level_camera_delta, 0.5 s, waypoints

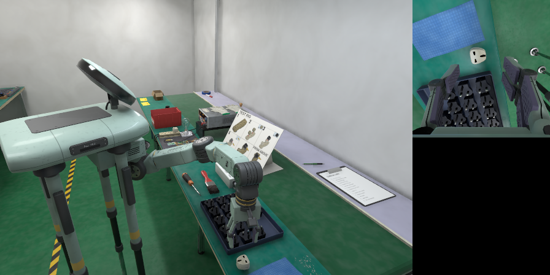R 120 640 611, 0 100 -4, -99 -1 -13, 70. Base. Camera 781, 0 41 91, 100 0 0

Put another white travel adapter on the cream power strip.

R507552504504483500500 B500500500
